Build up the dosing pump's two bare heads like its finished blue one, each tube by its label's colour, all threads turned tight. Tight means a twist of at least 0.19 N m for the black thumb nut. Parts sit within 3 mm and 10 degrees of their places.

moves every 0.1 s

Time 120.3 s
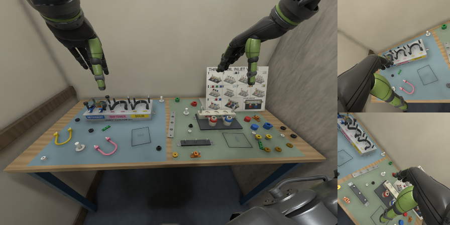C538 R552528337500600499461501592096t515488623i521606624m504606625r487607622l472604602e617517279 L457526327499600500539500408096t515512623i521394624m504394625r487393622l472396602e409504257

R499499499 L499499499
R499497499 L499497499
R499492499e500493500 L499492499e500493500
R499484498e501486500 L500485498e500485500
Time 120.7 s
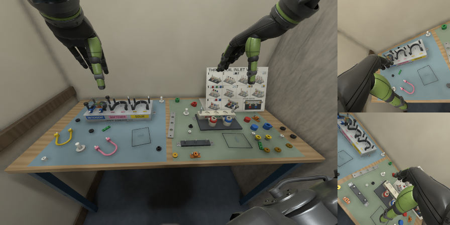C538 R551528337500600499461501592096t515488623i521606624m504606625r487607622l472604602e617518279 L457526327499600500539500408096t515512623i521394624m504394625r487393622l472396602e409505257

R499478498e500480500 L499478498e500479500
R499474499e499477499 L499474499e502477500
R499473499e499476499 L499474499e502477500
R500475499e500478500 L500476498e501478500
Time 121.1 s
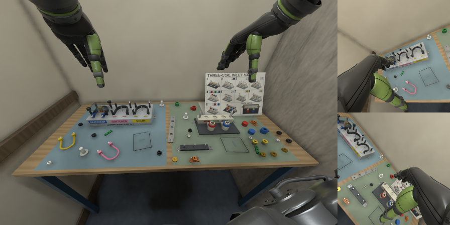C538 R551526337500600499461501592096t515488623i521606624m504606625r487607622l472604602e616517279 L457525327499600500539500408096t515512623i521394624m504394625r487393622l472396602e410504257

R500478498e501480500 L500478498e500479501
R499478498e501480500 L499479499e500479501
R499478499e500479500 L499478499e500479500
R499479499e500480500 L499479498e500479500
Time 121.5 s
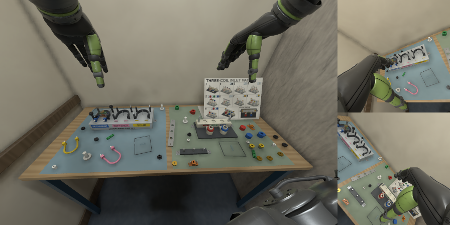C538 R552527337500600499461501592096t515488623i521606624m504606625r487607622l472604602e616517279 L457525327499600500539500408096t515512623i521394624m504394625r487393622l472396602e410504257

R499479498e501481500 L499479498e500479500
R499479498e501481501 L499479498e500479500
R500478498e501480501 L500478498e500479500
R500481498e502482501 L500482498e499480501
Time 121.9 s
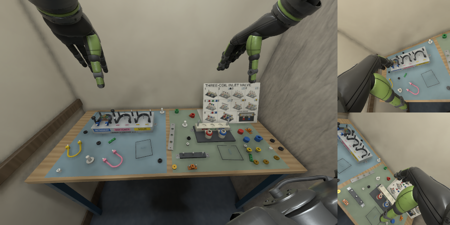C538 R552527337500600499461501592096t515488623i521606624m504606625r487607622l472604602e616517279 L457525326499600500539500408096t515512623i521394624m504394625r487393622l472396602e410504257

R499487498e502487501 L499488499e498485501
hold
hold
hold
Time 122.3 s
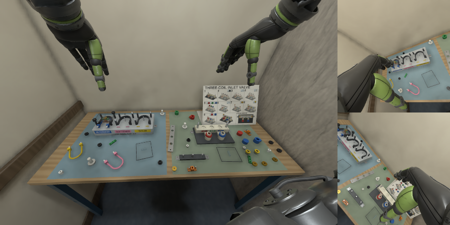C538 R552529337500600499461501592096t515488623i521606624m504606625r487607622l472604602e617517279 L457527327499600500539500408096t515512623i521394624m504394625r487393622l472396602e409504257

hold
hold
B501500499
B506502494
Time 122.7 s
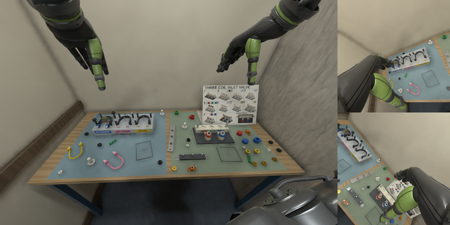C538 R551528337500600499461501592096t515488623i521606624m504606625r487607622l472604602e617517280 L457526327499600500539500408096t515512623i521394624m504394625r487393622l472396602e409504257

B516506485
L498500500 B528511474
B539514465
B546516459
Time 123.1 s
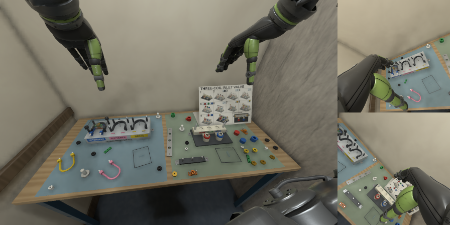C538 R551528337500600499461501592096t515488623i521606624m504606625r487607622l472604602e617517281 L456526327499600500539500408096t515512623i521394624m504394625r487393622l472396602e409504255

B551517454
B554518451
B554518451
B552517452
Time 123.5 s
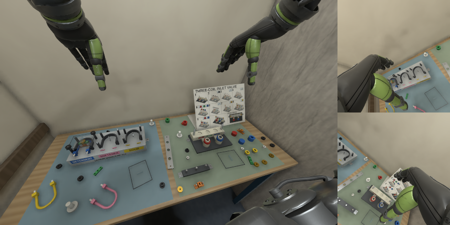C538 R552528337500600499461501592096t515488623i521606624m504606625r487607622l472604602e618517279 L457527327499600500539500408096t515512623i521394624m504394625r487393622l472396602e411504253

B547515457
B540514463
B531511472
B520507481
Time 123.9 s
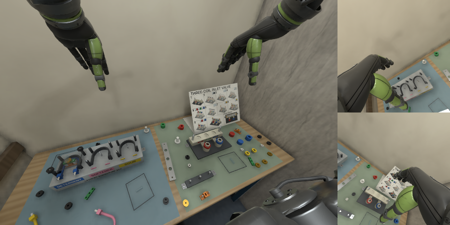C538 R552528336500600499461501592096t515488623i521606624m504606625r487607622l472604602e619518278 L457527326500600499539500408096t515512623i521394624m504394625r487393622l472396602e411503254

R502498495 B509503491
hold
hold
hold
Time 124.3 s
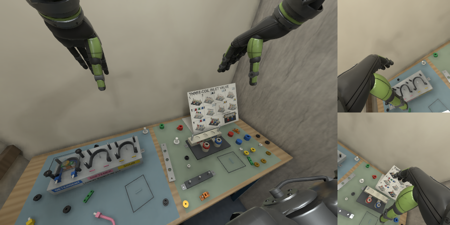C538 R552528336499600499461500592096t515488623i521606624m504606625r487607622l472604602e617518279 L457526326499600500539501408096t515512623i521394624m504394625r487393622l472396602e409503257

hold
hold
hold
hold
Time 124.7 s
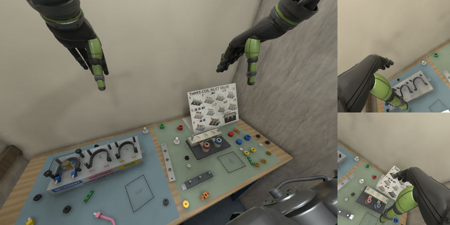C538 R551529337500600499461501592096t515488623i521606624m504606625r487607622l472604602e617517279 L457527327499600500539500408096t515512623i521394624m504394625r487393622l472396602e410504256

hold
hold
hold
Li499500500m500504500
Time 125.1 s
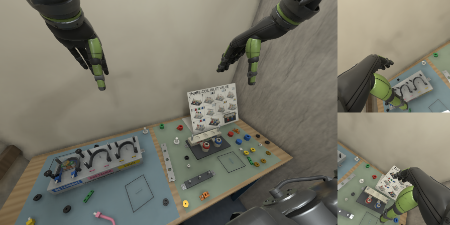C538 R552528337500600499461501592096t515488623i521606624m504606625r487607622l472604602e617517279 L457526326499600500539500408096t515512623i521394624m504394625r487393622l472396602e409504257

L498500500i498500500m500524497r500516501l500505502
Li496500500m501550480r500543492l502529507
Li495500500m502554456r502561465l506557491
Lm502532457r503546448l507557463
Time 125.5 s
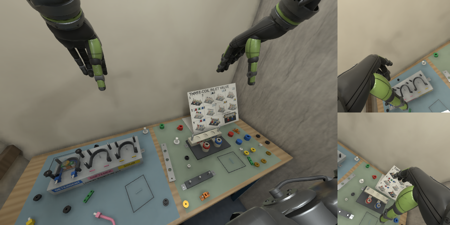C538 R552528337500600499461501592096t515488623i521606624m504606625r487607622l472604602e617517279 L457527327499600500539500408074t515512623i516395624m505452592r488451599l476444602e409504257

Lm501511475l504531455
Ll500507469
Lm500501495l500500490
Lr500499496l501499495
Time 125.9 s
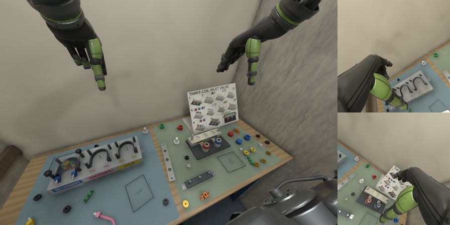C538 R552528337500600499461501592096t515488623i521606624m504606625r487607622l472604602e617517279 L457527327499600500539500408071t515512623i515396624m506456576r490460570l478462562e409504257

Ri499500500m500496500
Ri497500500m500476497r500484501l500495502 L499499498r500500498l500500498
Ri496500500m501450480r500456492l502471507 Lr500500499
Ri495500500m502446456r502439465l506443491
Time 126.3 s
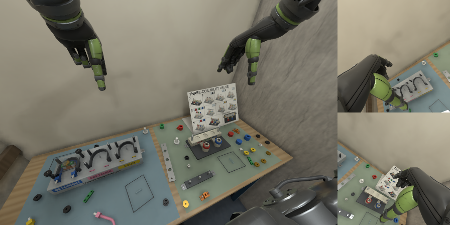C538 R552528337500600499461501592082t515488623i518605624m505565613r487572618l473584609e617517279 L457527326499600500539500408071t515512623i515396624m506456574r490460566l478462560e409504257

Rm502468457r503454448l507443463
Rm501489475l504469455 Ll500499500
Rr501497482l500493469
Rm500499495l500500490
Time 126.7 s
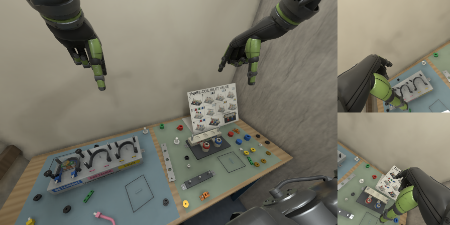C538 R552528337500600499461501592072t515488623i515605624m506544578r490539570l478538563e617517279 L457527326499600500539500408071t515512623i515396624m506456574r490460566l478461559e409504257

Rr500501496l501501495
Rr500501496
R497500498499500502500l501500498
R493502497497501506500l500500499
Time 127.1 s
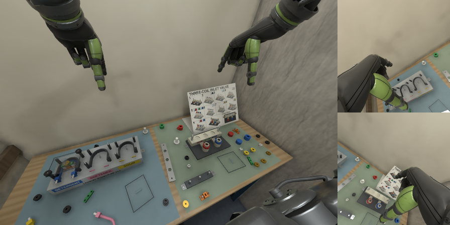C538 R551529337497600498461501592072t515488623i515605624m506544574r490540566l479539559e617517279 L457527326499600500539500408071t515512623i515396624m506456574r490460566l478461559e409504257

R489503496495502511500l500500501e504506499
R486504495493504516500l500500501e505508498
R482504493490505521500e506511498
R477503492486506526500e507514499
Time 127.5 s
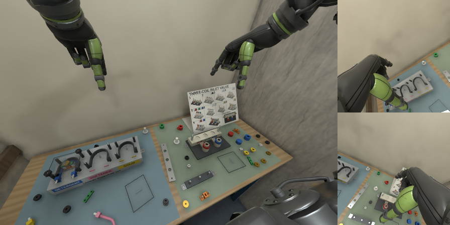C538 R543531334471595486466504594072t515488623i515605624m506544574r490540566l479539560e619521279 L457526326499600500539500408071t515512623i515396624m506456574r490460566l478461559e409504257

R473499491482507531500l500500499e507515500
R472495491478508534500e508519501
R472489491474510537500e508522502
R472483493468511541500e508524503
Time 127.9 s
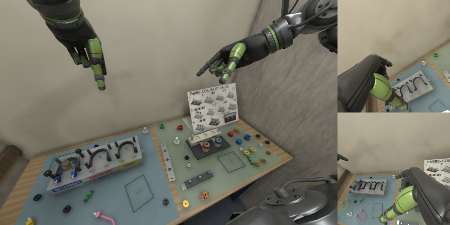C538 R529526330427558464473523593072t515488623i515605624m506544574r490540566l479539559e622528279 L457526326499600500539500408071t515512623i515396624m506456574r490460566l478461559e409504257

R475477497462511543500e507525504
R481472503455510544500e505526507
R488470511449509545500e504528508
R494472520444508544500
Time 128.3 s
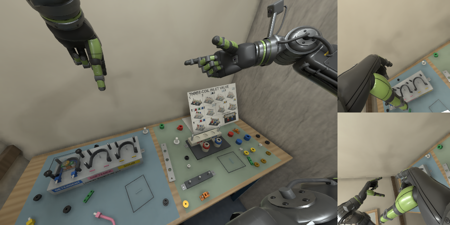C538 R522512333410473466457561566072t515488623i515605624m506544574r490540566l479539559e624539281 L457527326499600500539500408071t515512623i515396624m506456574r490460566l478461559e409504257

R499478529438506544500
R502488538433503543500
R502503544430501541500
R499521547428498538500
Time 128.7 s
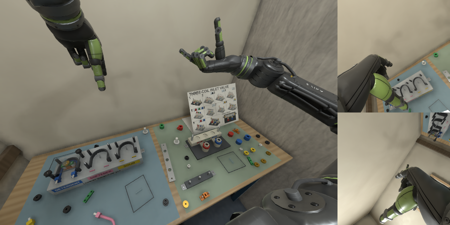C538 R523508353445423531419558500072t515488623i515605624m506544574r490540566l479539559e623550287 L457527326499600500539500408071t515512623i515396624m506456574r490460566l478461559e409504256

R492538546425496536500
R484553539424495532500
R475566527425494528500
R469574515429496523500e488513519
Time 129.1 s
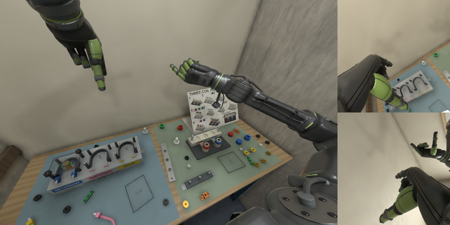C538 R516535371464479591408491462072t515488623i515605624m506544574r490540566l479539559e619560296 L457527326499600500539500408071t515512623i515396624m506456574r490460566l478461559e409504256

R467578503435500515500
R468579490441501506500
R471576477446501500500e485505518
R474572466450501496500e484502518
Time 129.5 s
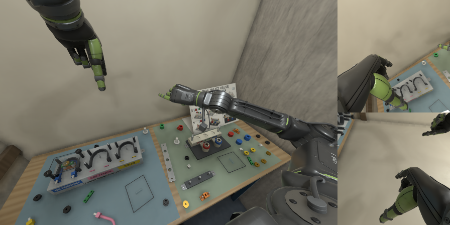C538 R503572365466554577409461487072t515488623i515605624m506544574r490540566l479539559e612565304 L457527326499600500539500408071t515512623i515396624m506456574r490460566l478461559e409504256

R478564459455501493500e485501517
R484557454459501490500e485501516
R490548452464501488500e484501515
R495539454469501487500e488499513
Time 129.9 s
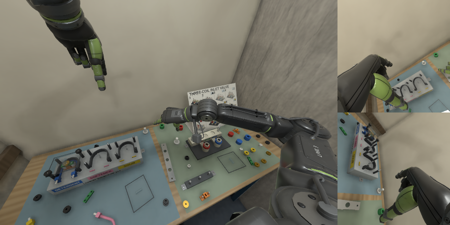C538 R498597344479592534403475508072t515488623i515605624m506544574r490540566l479539559e606566311 L457527326499600500539500408071t515512623i515396624m506456574r490460566l478461559e410504256

R499531458474500487500e487498512
R502524463479500488500e491499509
R503517469484500490500e493499507
R504512476488500492500e495498505
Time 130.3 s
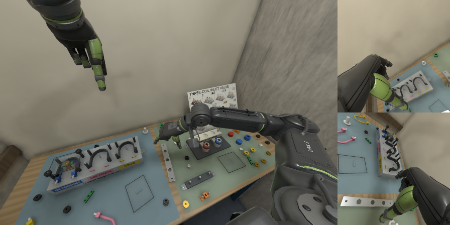C538 R500608328496600505401495512072t515488623i515605624m506544574r490540566l479539559e601565315 L457527326499600500539500408071t515512623i515396624m506456574r490460566l478461559e410504256

R503507484492500494500
R501503492496500497500
hold
hold
hold
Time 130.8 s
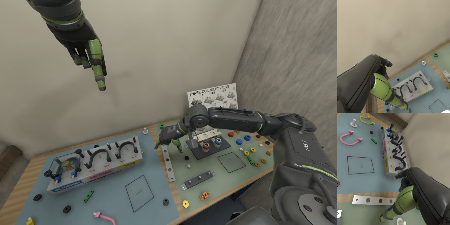C538 R501609325500600500401500513072t515488623i515605624m506544574r490540566l479539559e600565315 L457527326499600500539500408071t515512623i515396624m506456574r490460566l478461559e409504256

hold
R499498498
R499497497
hold
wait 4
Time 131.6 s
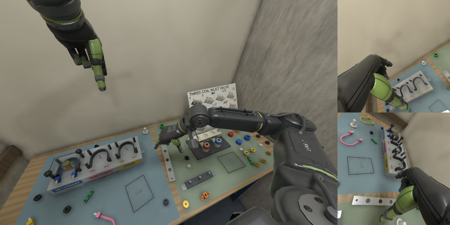C538 R501609325500600500401500513072t515488623i515605624m506544574r490540566l479539559e600565316 L457527326499600500539500408071t515512623i515396624m506456574r490460566l478461559e409504256

R500500498500499500500t500501501i500498501 L499500497500501500500t500499500i500501500
R505503494500491500500t500512502i500483502 L497507494500508500500t500495501i500504501
R512507489500482499500t500512501 L495515489500516501500t500494501
R518510484500472499500t500513501i500488500 L493523485500524501500t500491502i500503501
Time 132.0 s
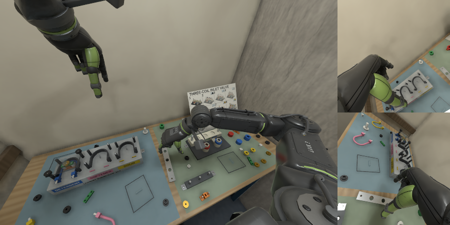C538 R505611322500600500400500494054t515498625i515589626m506544574r490540566l479539559e602565314 L456531324498600500523500403062t515507624i515404627m506456574r490460566l478461559e405507255

R522513480499465500500i500491499 L492529482500530501500t500498500i500497499
R525515479499462500500i500489500 L491533480500533501500t500493501i500501500m500500499r500500499l501500499
R526516478500460500500t500503498i500488500 L491534479500535501500t500488501i500507501m500500497r500500497l501500497
R527516478500458500500t500507499i500488500 L491535479500536501500t500502500i500495499m500500501r499500500l501500500e469537482
